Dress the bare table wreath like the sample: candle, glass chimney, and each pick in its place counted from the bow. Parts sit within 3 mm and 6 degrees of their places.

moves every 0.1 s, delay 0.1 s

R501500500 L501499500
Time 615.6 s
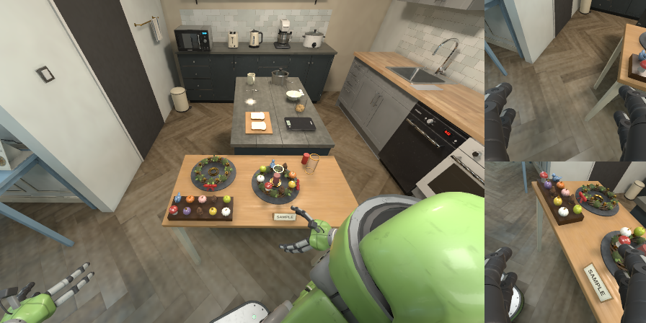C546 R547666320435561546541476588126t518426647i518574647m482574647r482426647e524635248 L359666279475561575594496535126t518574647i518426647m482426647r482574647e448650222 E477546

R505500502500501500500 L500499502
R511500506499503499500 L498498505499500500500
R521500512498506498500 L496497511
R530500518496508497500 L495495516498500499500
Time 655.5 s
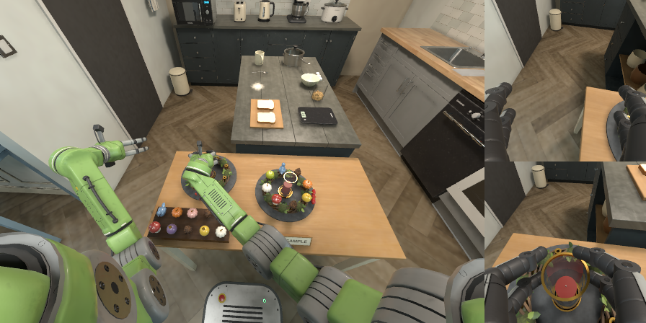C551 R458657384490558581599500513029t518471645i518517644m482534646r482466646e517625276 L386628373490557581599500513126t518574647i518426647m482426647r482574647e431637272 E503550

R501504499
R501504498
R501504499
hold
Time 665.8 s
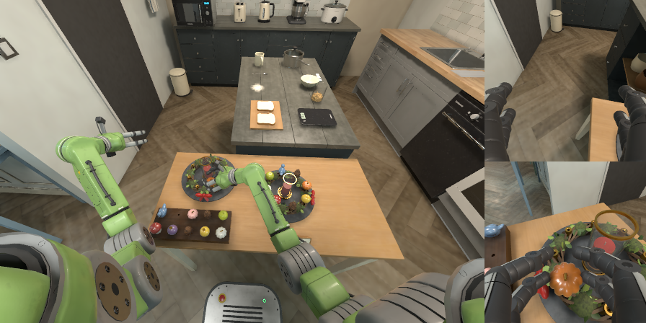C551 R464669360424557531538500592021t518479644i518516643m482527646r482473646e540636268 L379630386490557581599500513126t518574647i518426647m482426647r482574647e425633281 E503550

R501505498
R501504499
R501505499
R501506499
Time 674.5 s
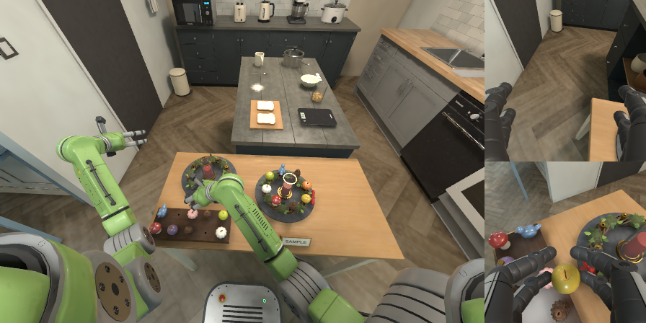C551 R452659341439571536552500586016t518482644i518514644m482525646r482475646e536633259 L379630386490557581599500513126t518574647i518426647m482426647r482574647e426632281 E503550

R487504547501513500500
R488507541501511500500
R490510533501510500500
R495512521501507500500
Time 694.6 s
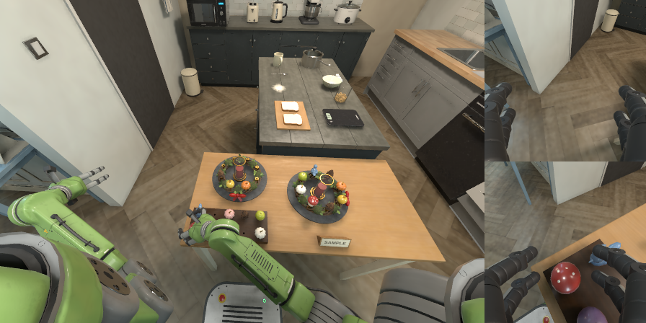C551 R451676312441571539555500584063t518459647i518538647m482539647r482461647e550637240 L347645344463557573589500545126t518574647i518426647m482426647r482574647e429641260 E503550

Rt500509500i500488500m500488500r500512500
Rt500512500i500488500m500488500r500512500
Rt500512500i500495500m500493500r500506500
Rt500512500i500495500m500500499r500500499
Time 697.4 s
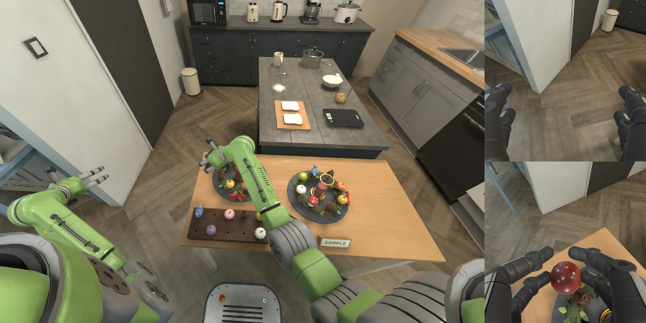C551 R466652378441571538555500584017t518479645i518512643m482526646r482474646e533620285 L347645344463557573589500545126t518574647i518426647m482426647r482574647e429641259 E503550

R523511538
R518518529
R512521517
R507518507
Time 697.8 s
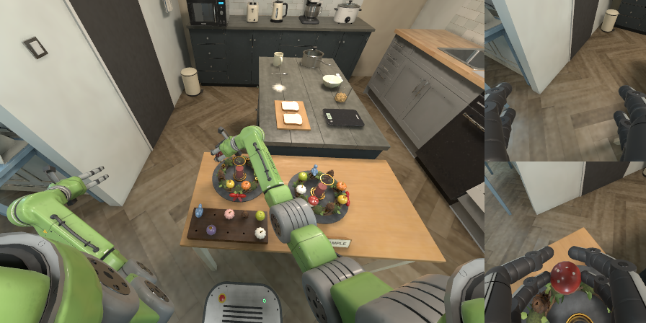C551 R474658393441571538555501584017t518479645i518512643m482526646r482474646e534616295 L347645344463557573589500545126t518574647i518426647m482426647r482574647e429641259 E503550

R503512501
hold
R500501498500500500500
hold
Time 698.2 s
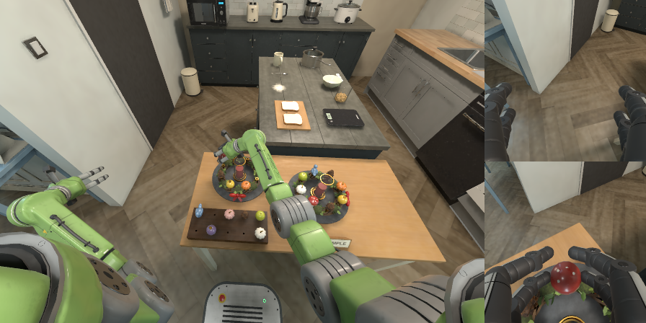C551 R475662394441571539555500584017t518479645i518512643m482526646r482474646e534617295 L347645344463557573589500545126t518574647i518426647m482426647r482574647e429641259 E503550

hold
R501499499
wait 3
R501501499
R500504499
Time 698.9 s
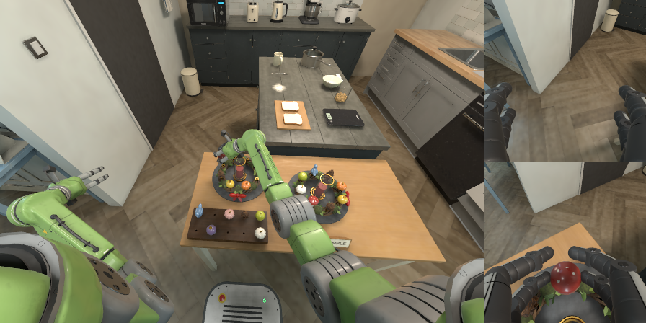C551 R475662394441571539555500584017t518479645i518512643m482526646r482474646e534617296 L347645344463557573589500545126t518574647i518426647m482426647r482574647e429641259 E503550

R500505499
R501505499
R501504499
R501505499
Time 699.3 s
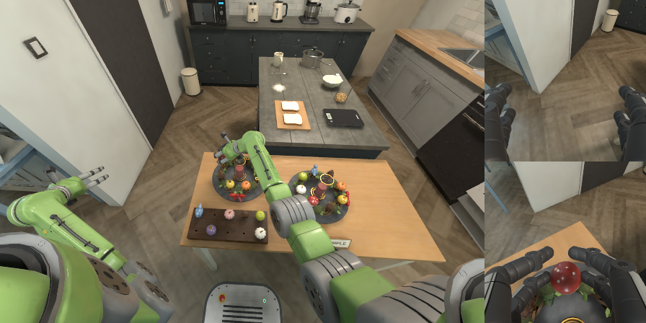C551 R475665394441571538555500584017t518479645i518512643m482526646r482474646e534617296 L347645344463557573589500545126t518574647i518426647m482426647r482574647e429641259 E503550

R501505499
R501505499
R501505499
R501505499
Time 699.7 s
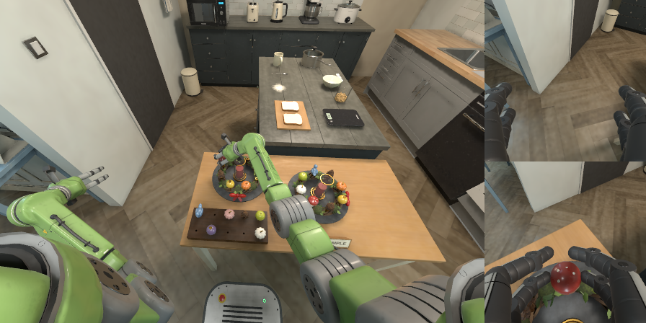C551 R475667394441571538555500584017t518479645i518512643m482526646r482474646e534618296 L347645344463557573589500545126t518574647i518426647m482426647r482574647e429641259 E503550

R501505499
R501505499
R501505498
R501505498
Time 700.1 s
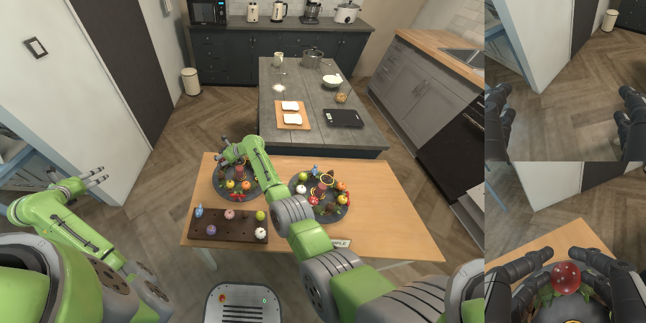C551 R475670394441571538555500584017t518479645i518512643m482526646r482474646e534618296 L347645344463557573589500545126t518574647i518426647m482426647r482574647e429641259 E503550

R501503499
hold
hold
hold
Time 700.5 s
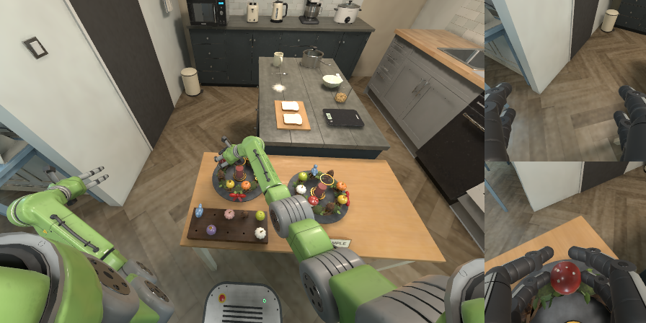C551 R475671394441571538555500584017t518479645i518512643m482526646r482474646e534618296 L347645344463557573589500545126t518574647i518426647m482426647r482574647e429641260 E503550

R501500499501500501500t500498500i500503501m500489497r500511497
Rt500492501i500513503m500499499r500501499
Rt500487502i500522504m500507500r500492500
R501500499t500488502i500521503m500510501r500491501
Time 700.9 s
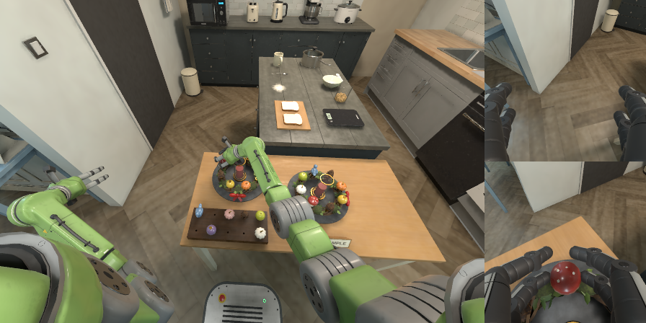C551 R475671394440570539555500584028t518474645i518519645m482527646r482473646e534619296 L347645344463557573589500545126t518574647i518426647m482426647r482574647e429641260 E503550

Rm500510501r500491501
Rm500505500r500495500
Ri500501500m500501500r500499500
R501494498t500495500i500506500m500505500r500495500 L501495498
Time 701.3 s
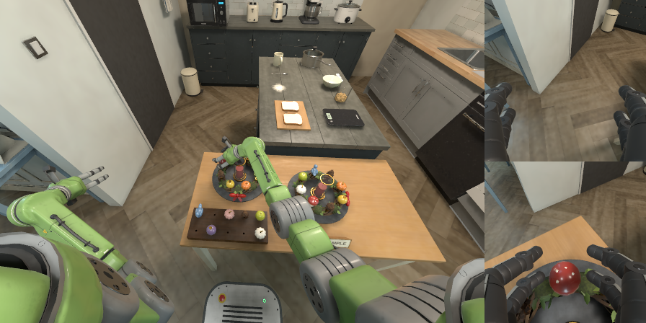C551 R475671394440570539555500584055t518465647i518535647m482536647r482464647e534619296 L347645344463557573589500545126t518574647i518426647m482426647r482574647e429641259 E503550

R501487498t500489500i500511500m500510500r500490500 L502490498
R499479494500502500500t500488500i500512500m500511500r500489500 L502493499
R497475487500505500500 L503504499
R492478474500509500500 L502508498
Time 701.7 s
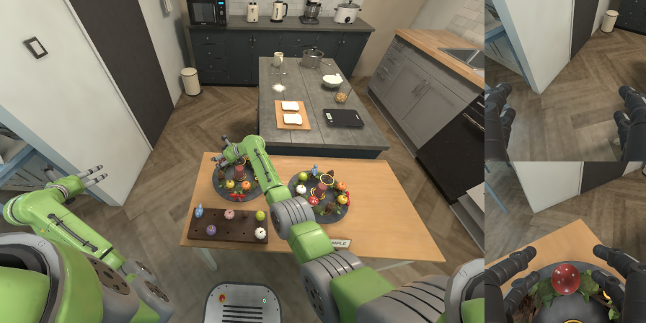C551 R474665393441570540556500583076t518453647i518546647m482546647r482454647e534619292 L347643344463557573589500545126t518574647i518426647m482426647r482574647e429640259 E503550

R488485461500512500500
R485492452500514500500
R484497449500515500500
R483501448500515500500e500516456
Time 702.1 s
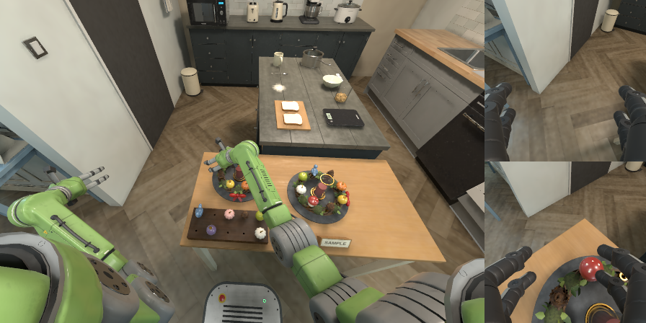C551 R469660377449570550570500571080t518452647i518548647m482548647r482452647e534626274 L347645343463557573589500545126t518574647i518426647m482426647r482574647e430641259 E503550

R483502448500515500500e501514460
R483503448500515500500e501510464
R483502449500515500500e501507469
R483503449499515500500
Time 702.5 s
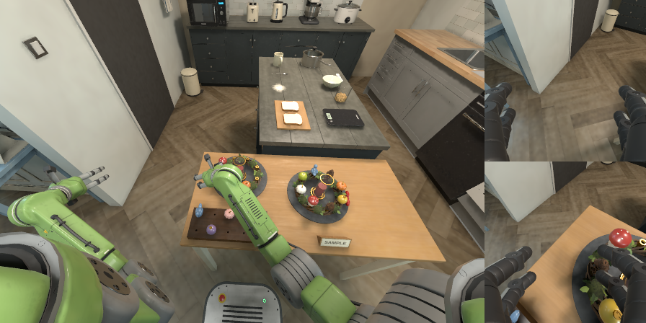C551 R462661356462570560584500554080t518452647i518548647m482548647r482452647e535631258 L347645344463557573589500545126t518574647i518426647m482426647r482574647e430641259 E503550

R484503449500515500500
R486505454500514500500
R488509461500512501500
R491511473499509501500
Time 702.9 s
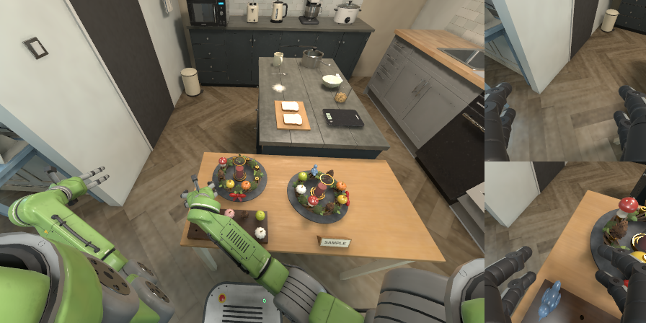C551 R456663337475570567593499536080t518452647i518548647m482548647r482452647e534632251 L348645344463557573589500545126t518574647i518426647m482426647r482574647e430641260 E503550

R495512484499506500500
R498508493
R501504497
hold
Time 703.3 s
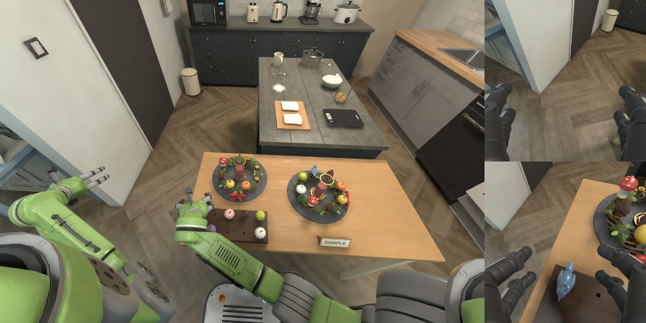C551 R454667331479571568596500529080t518452647i518548647m482548647r482452647e533633250 L348645344463557573589500545126t518574647i518426647m482426647r482574647e430641260 E503550

hold
R501509499t500502500i500499500
R501520499t500507500i500494500m500494500r500506500
R501528499t500512500i500489500m500489500r500511500
